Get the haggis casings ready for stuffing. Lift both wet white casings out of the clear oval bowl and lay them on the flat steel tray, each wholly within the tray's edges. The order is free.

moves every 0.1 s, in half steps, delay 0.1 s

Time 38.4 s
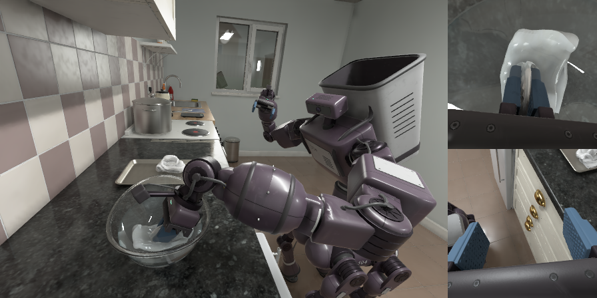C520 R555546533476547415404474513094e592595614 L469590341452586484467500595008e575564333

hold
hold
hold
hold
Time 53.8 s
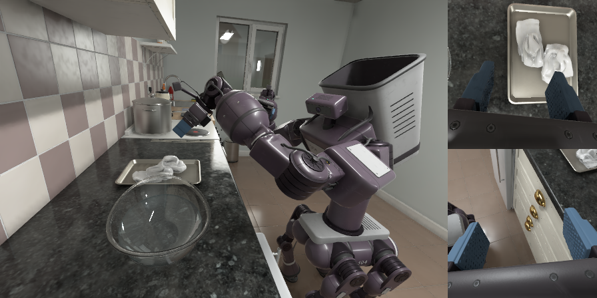C520 R555546533476547415404474513094e592595614 L464546417433574500500500600066e548552361

done
